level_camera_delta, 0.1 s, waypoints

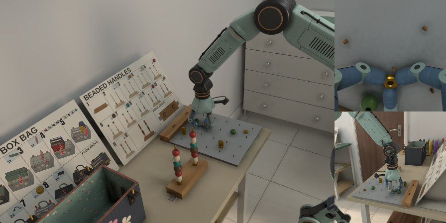R 72 801 1050, 1 100 0, -51 0 -86, 14, tips 0 -15 132, 13 8 132, -13 7 132. Base. Camera 1610, -6 56 83, 99 10 0

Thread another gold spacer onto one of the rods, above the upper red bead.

R500501500500500500486t500502499i496498498m503498498 B500500500
